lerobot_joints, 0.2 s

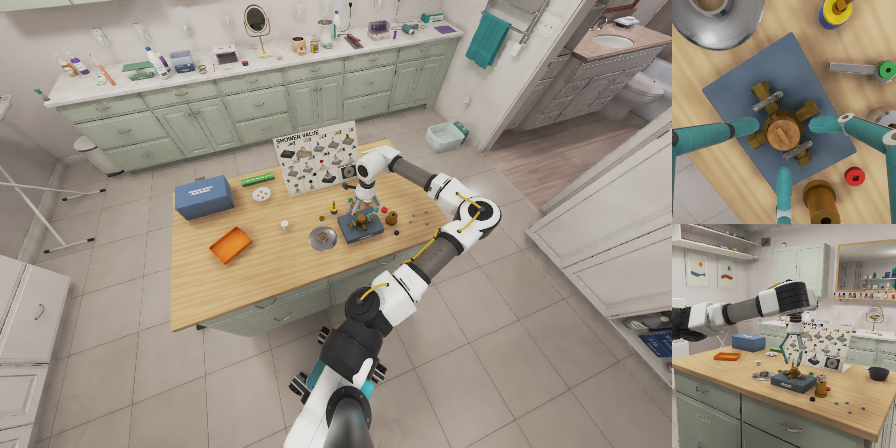R joints 59 121 -63 102 -75 83 -96, 253 -617 999, 1 0 -100, -17 -99 0, 56, tips 0 -34 199, 30 17 199, -30 17 200. Torso joints 327. Base. Head -59 58. Camera 53 -70 1838, 27 -45 -85, -85 -52 0
{"j1.pos": 59.5, "j2.pos": 120.7, "j3.pos": -63.1, "j4.pos": 101.8, "j5.pos": -74.9, "j6.pos": 83.5, "j7.pos": -96.0, "grip.pos": 32, "thumb_x.pos": 0.0, "thumb_y.pos": -34.4, "thumb_z.pos": 199.2, "index_x.pos": 29.7, "index_y.pos": 17.3, "index_z.pos": 199.2, "middle_x.pos": -30.0, "middle_y.pos": 17.5, "middle_z.pos": 199.6, "t1.pos": 327.5, "forward.pos": 0.0, "left.pos": 0.0, "turn_left.pos": 0.0, "pan.pos": -58.7, "tilt.pos": 58.1}

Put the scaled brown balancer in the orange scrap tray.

{"j1.pos": 59.6, "j2.pos": 120.9, "j3.pos": -64.4, "j4.pos": 102.1, "j5.pos": -74.9, "j6.pos": 82.6, "j7.pos": -95.9, "grip.pos": 32, "thumb_x.pos": 0.0, "thumb_y.pos": -33.8, "thumb_z.pos": 199.1, "index_x.pos": 29.8, "index_y.pos": 17.2, "index_z.pos": 199.2, "middle_x.pos": -31.0, "middle_y.pos": 17.8, "middle_z.pos": 199.6, "t1.pos": 327.5, "forward.pos": -0.2, "left.pos": -0.2, "turn_left.pos": 0.0, "pan.pos": -58.7, "tilt.pos": 58.1}
